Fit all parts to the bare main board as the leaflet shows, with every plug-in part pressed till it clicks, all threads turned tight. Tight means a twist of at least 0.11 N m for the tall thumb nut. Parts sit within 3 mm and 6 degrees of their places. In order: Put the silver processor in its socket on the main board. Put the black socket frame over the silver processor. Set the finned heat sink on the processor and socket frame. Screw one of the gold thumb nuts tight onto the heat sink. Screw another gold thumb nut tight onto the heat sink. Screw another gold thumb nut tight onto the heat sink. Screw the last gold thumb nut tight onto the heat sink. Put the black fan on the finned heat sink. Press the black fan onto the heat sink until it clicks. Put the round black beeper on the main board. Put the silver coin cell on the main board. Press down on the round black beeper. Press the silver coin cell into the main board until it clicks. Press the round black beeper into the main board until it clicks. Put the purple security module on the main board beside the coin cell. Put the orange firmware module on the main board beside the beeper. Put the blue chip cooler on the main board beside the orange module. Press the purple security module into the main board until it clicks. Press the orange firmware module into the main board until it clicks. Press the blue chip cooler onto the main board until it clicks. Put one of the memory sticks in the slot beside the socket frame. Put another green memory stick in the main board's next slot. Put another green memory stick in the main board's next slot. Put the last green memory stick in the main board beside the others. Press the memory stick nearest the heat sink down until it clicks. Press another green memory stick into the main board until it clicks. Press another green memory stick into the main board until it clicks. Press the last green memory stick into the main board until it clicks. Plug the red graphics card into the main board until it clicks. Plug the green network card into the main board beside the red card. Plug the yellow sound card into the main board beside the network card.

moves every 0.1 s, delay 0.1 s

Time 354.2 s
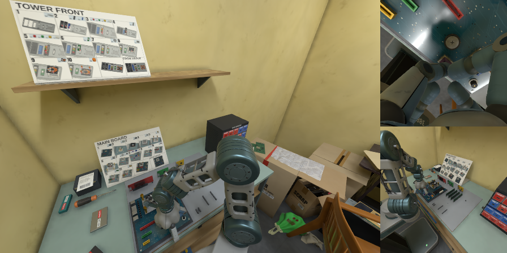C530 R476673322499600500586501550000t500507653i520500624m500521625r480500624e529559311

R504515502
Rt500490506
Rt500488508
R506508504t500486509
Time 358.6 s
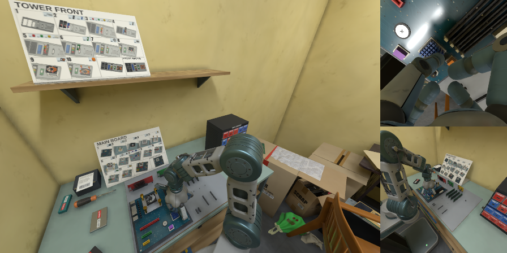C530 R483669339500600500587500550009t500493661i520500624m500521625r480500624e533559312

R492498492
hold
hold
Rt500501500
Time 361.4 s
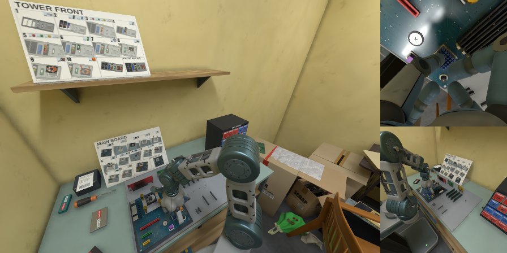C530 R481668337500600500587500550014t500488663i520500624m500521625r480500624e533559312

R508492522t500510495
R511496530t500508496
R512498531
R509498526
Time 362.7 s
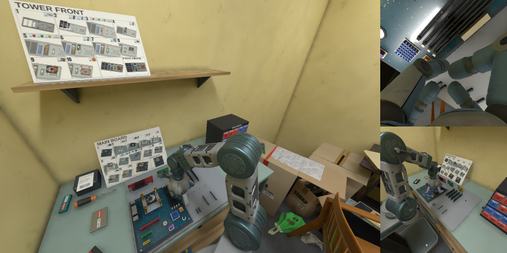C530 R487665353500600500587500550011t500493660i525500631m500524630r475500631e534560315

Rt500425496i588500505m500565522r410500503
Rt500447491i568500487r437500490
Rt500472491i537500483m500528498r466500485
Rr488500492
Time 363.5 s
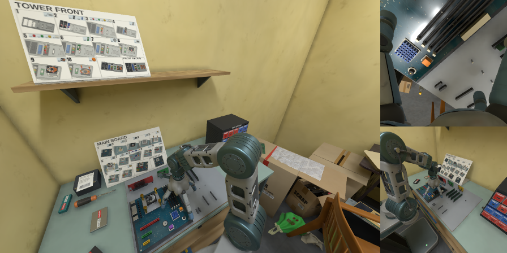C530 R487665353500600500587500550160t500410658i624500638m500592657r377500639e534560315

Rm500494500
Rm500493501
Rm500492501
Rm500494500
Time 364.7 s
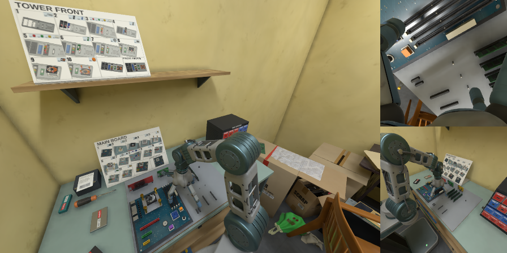C530 R491665366497600498561504579143t500419658i626500636m500581657r374500636e534561321

R517498547500461504500
R516497547501460504500
R516497547502460504500
R517498546502461505500e505516529
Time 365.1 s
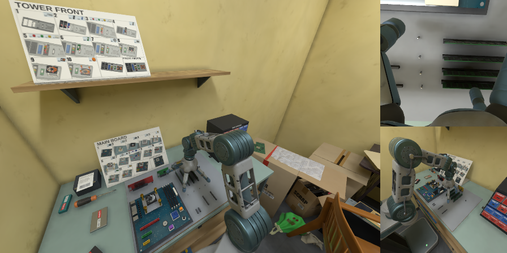C530 R498663386492600495507505600143t500419658i626500636m500581657r374500636e534566332

R517498545502462505500e506520531
R516499543502465505500
R513502537503469504500
R507508522502481502500
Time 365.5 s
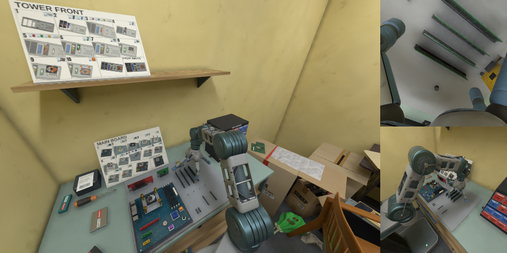C530 R505663402488599493461502592143t500419658i626500636m500581657r374500636e536572343

R503511508501493501500
R500508501
R500503500501500500500
hold
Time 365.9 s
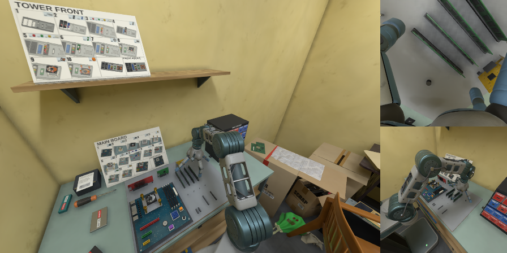C530 R506666406488599492450500587143t500419658i626500636m500581657r374500636e536576348

R500500500
R499501500
R498507499502500496500
R498513498505500492500
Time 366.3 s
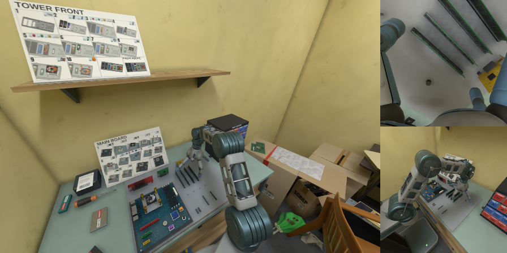C530 R506668406490599494450500587143t500419658i626500636m500581657r374500636e535576347

R498515499505501493500
R499515499503501496500
R500514500501500498500
R500511500
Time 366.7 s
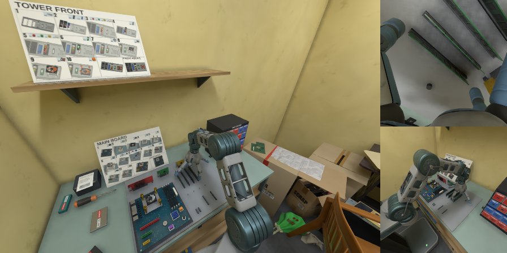C530 R506674406497600498451500587143t500419658i626500636m500581657r374500636e532577347

R500506500
hold
hold
hold
Rt500506500m500494500
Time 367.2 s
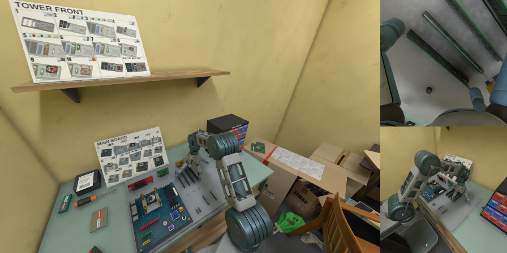C530 R506675406497600498450500587143t500419658i626500636m500581657r374500636e531577347

hold
hold
Rt500502500m500497500
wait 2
Rt500502500m500498500
Rm500497501
Rt500503500
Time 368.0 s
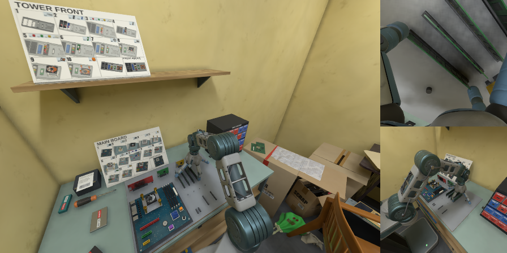C530 R506675406497600498450500587130t500426657i626500636m500575658r374500636e531577347

Rm500496501
hold
Rm500495500
R499499500t500502501
R499494500m500494500
R500488499
R500480499
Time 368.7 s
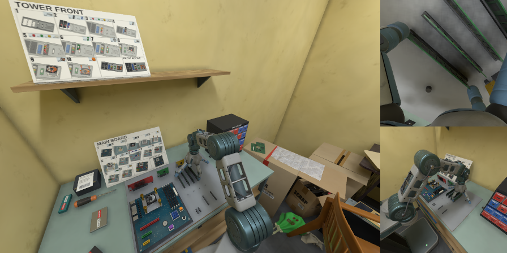C530 R506673405497600498450500587130t500425658i626500636m500574657r374500636e532576346

R498475497
R488475486499500501500
R478480473
R469488462499500502500e497489478
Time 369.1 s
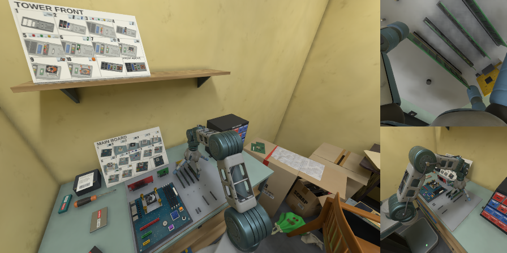C530 R502664401496600498451500587130t500425658i626500636m500574657r374500636e532573343

R464496456498500503500e497491478
R463500454498499503500e495492479
R463501454498499503500
R463500454498500503500
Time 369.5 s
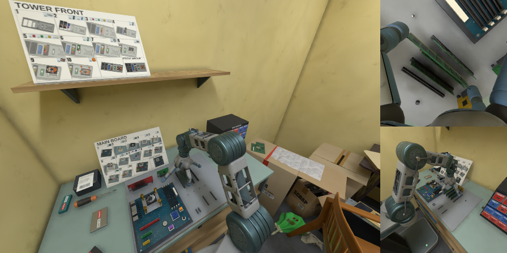C530 R485663381492600496450499587130t500425658i626500636m500574657r374500636e530567331

R464500454497500503500
R465500457497499503500
R469501463
R481507476499500502500
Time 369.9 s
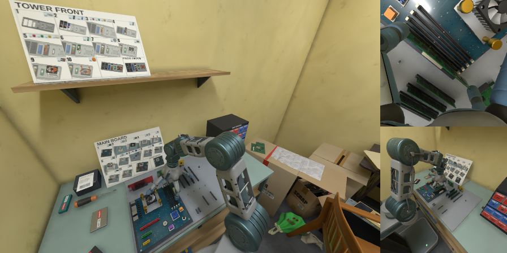C530 R470663363489599493450500586130t500425658i626500636m500574657r374500636e526565325

R491512489
R498510497
hold
hold
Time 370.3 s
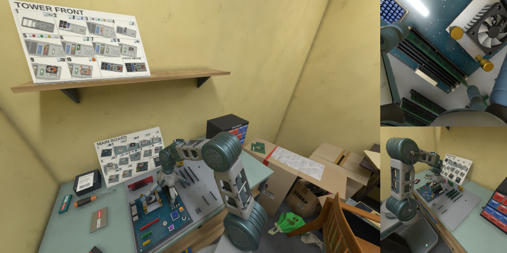C530 R468666360488599493450500587130t500425658i626500636m500574657r374500636e524565325

hold
R500503501501499499500
R499507500502499498500
R499508499
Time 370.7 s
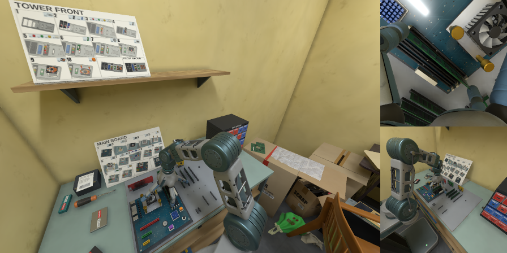C530 R468667360489599494449499586130t500425658i626500636m500574657r374500636e523565326

R500507499501500499500
R500506500
R500505500
R500503500
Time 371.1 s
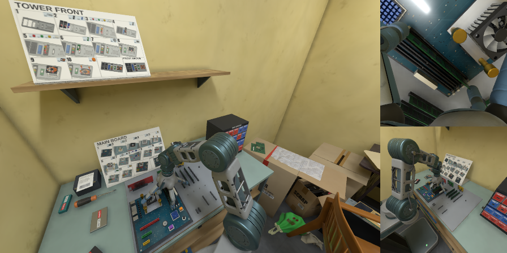C530 R468670360490599495449499586130t500425658i626500636m500574657r374500636e522566326

hold
hold
R500498500
R500496500
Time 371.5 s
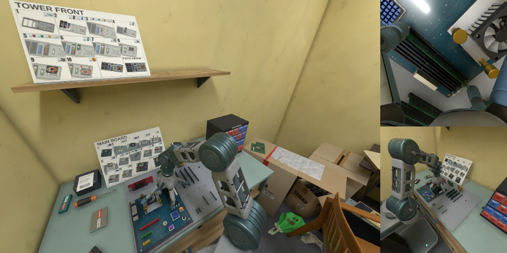C530 R468670360490599495449499586130t500425658i626500636m500574657r374500636e522566326

R500495500
R499495500
R500496500
hold
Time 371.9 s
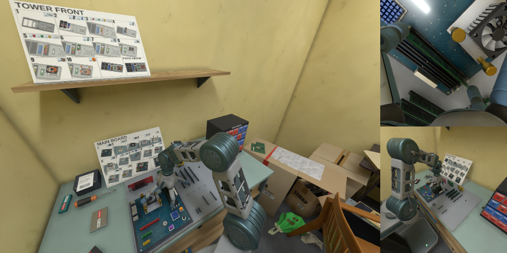C530 R468668360490599495449499586130t500425658i626500636m500574657r374500636e523565325

hold
hold
R499503500499500501500
R499505500499501503500
R500505500
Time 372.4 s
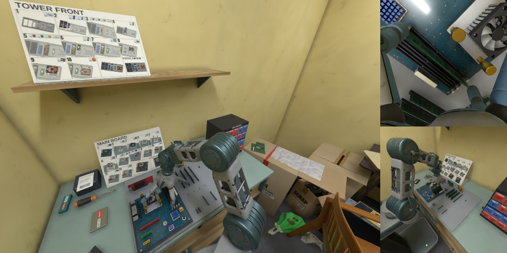C530 R468668360489599495449499586130t500425658i626500636m500574657r374500636e523566326

R500505500
R500505500
R500504500
R500502500
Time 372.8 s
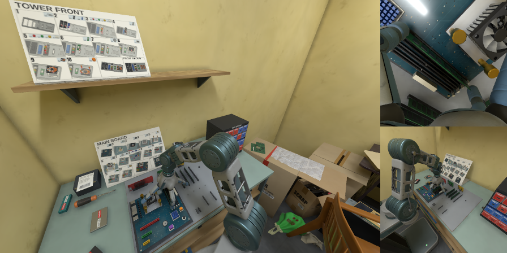C530 R468671360487599494450498587130t500424658i626500636m500573657r374500636e523566326

hold
hold
hold
Rt500492500m500509500
Rt500489500m500510500
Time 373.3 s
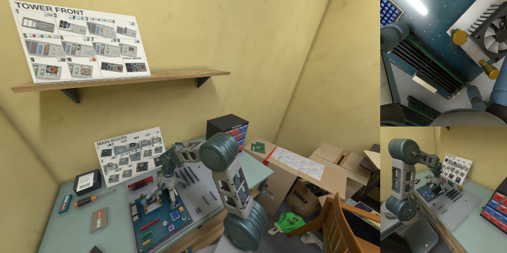C530 R468671360487599494450499587130t500424658i626500636m500573657r374500636e522566326

Rt500486499m500510500
Rt500498500m500504500
Rt500504500m500499500
Rt500507500m500498500
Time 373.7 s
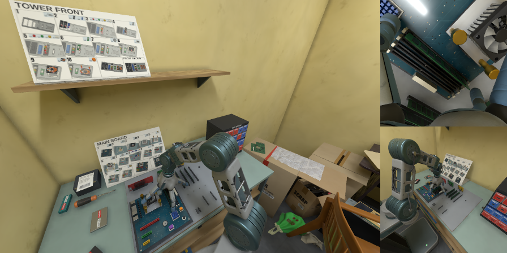C530 R468671360487599494450498587151t500413658i626500636m500583657r374500636e522566326

hold
Rt500502500
hold
hold
R501493501
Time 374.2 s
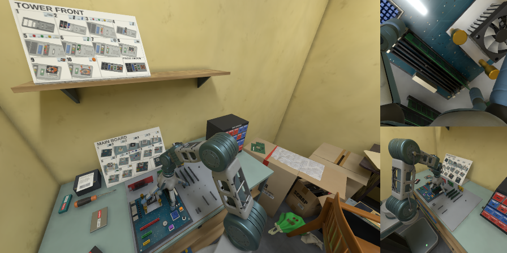C530 R468671360487599494450498587143t500419658i626500636m500581657r374500636e522566326

R502485503
R509481513
R518483525
R526489536
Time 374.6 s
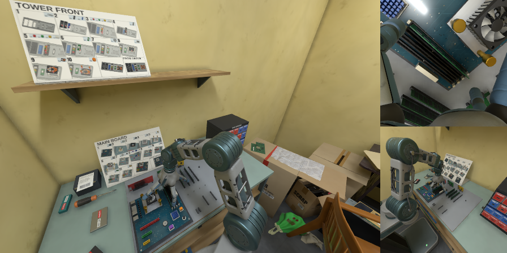C530 R470665363487599495450498587143t500419658i626500636m500581657r374500636e525565326

R530495542499500500500e511508516
R532499545e510511520
R533500545e509511522
R533499545500500499500e508510523
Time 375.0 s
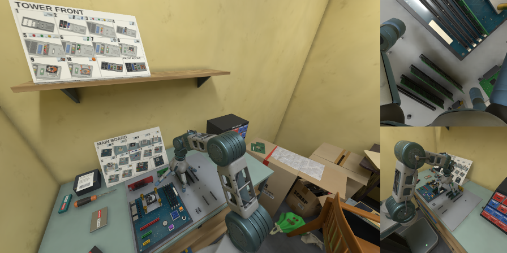C530 R485663383487599493450499587143t500419658i626500636m500581657r374500636e530568334

R532499544e508513524
R528500540e507512522
R524502533500501500500
R513508519
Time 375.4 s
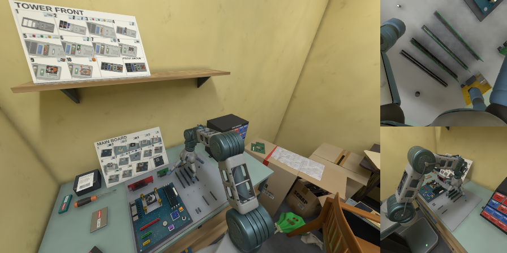C530 R497663400487599492450500587143t500419658i626500636m500581657r374500636e533574344

R505512507
R500509501
hold
hold
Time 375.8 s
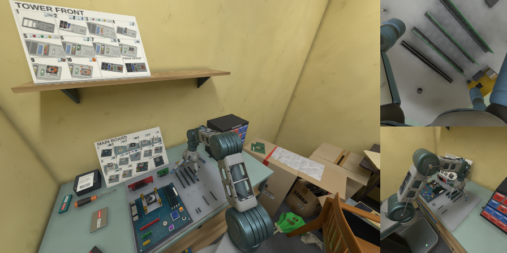C530 R499667402488599493450500587143t500419658i626500636m500581657r374500636e533576346

hold
hold
R498506499503500496500
R497513497505499492500
R497516497504499493500
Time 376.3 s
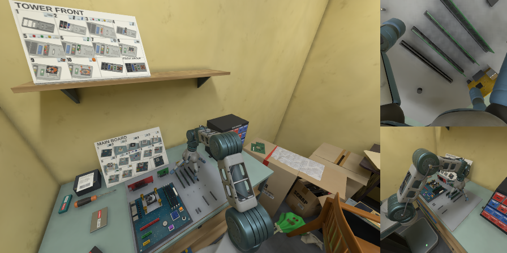C530 R498668402489599494451500587143t500419658i626500636m500581657r374500636e532575345

R499515498502500496500
R500514500501500498500
R499511500
R499506500
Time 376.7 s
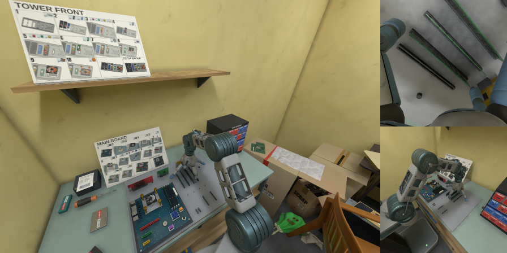C530 R498675401497600498450500586143t500419658i626500636m500581657r374500636e528577345

hold
hold
hold
Rt500506500m500494500
hold
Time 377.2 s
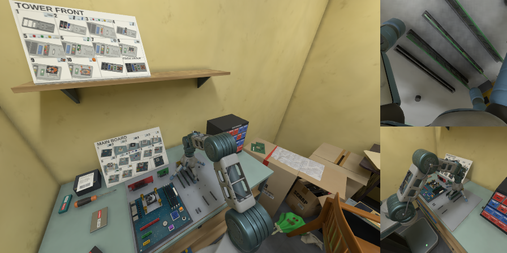C530 R498676401497600498450500586143t500419658i626500636m500581657r374500636e528577345

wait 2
Rt500501500
Rt500502500m500499500
Rm500498500
Rt500503499m500497500
Rm500496501
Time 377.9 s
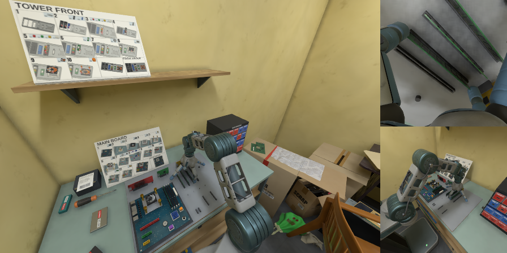C530 R498676401497600498450500586131t500425657i626500636m500575657r374500636e528577345

Rt500503500m500496501
Rm500495501
Rt500502502
Rm500495501
R500495499t500502503
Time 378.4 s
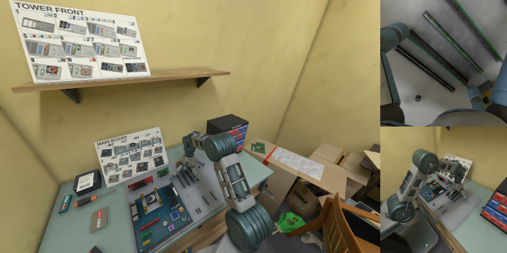C530 R498676401497600498450500586130t500425657i626500636m500575658r374500636e528577345

R500490499
R500483499
R499478499
R494475492
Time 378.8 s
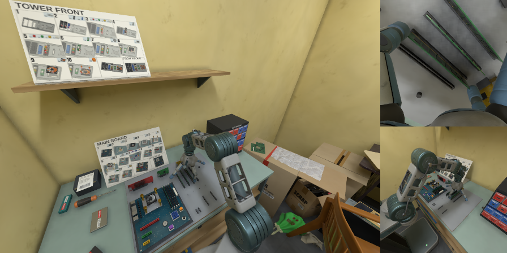C530 R498672401497600498450500586130t500425660i626500636m500574658r374500636e529575344

R488476482499500501500
R479484470498500502500
R473494461498500503500
R471500457498500503500
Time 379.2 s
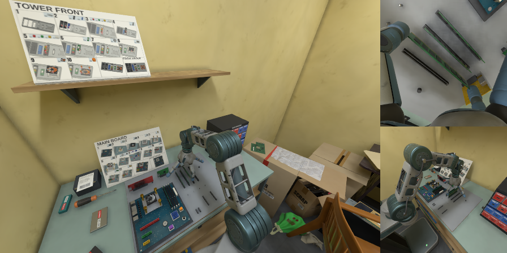C530 R491662392495600497450500586130t500425660i626500636m500574658r374500636e529569336

R471500456498500503500e498494481
R470500456498500503500e498495481
R471500457498500503500
R473500461498500503500
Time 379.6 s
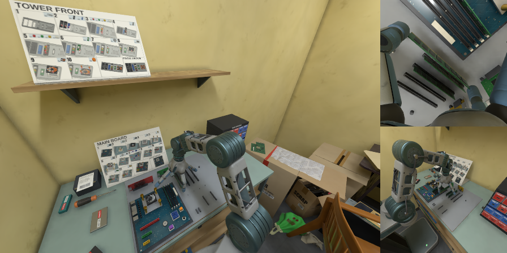C530 R480662375491600495450500587130t500425660i626500636m500574658r374500636e528567329

R478502468498500503500
R487507480
R494511492
R499509499
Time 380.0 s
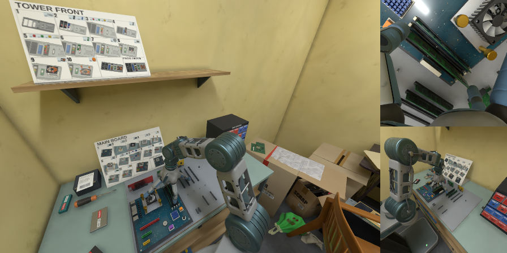C530 R471664362488599493450500587130t500425660i626500636m500574658r374500636e526565325

hold
hold
hold
R500504500500499499500
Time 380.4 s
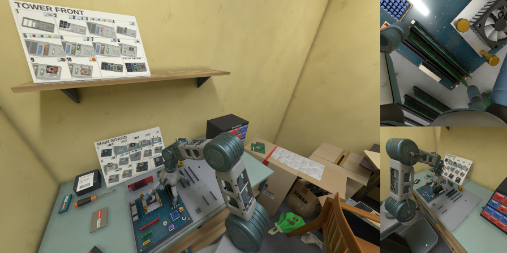C530 R471666362488599493450500587130t500425660i626500636m500574658r374500636e526565325

R500507499501498498500
R500508499
R500507499
R500506500
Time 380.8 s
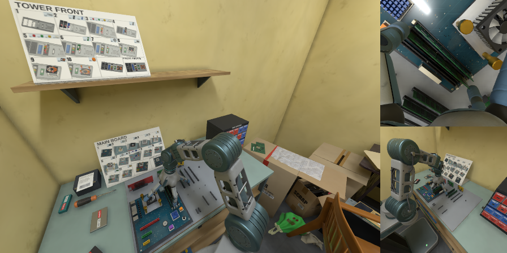C530 R471669361490599494449500586130t500425660i626500636m500574658r374500636e524566326

R500505500
hold
hold
R499501500
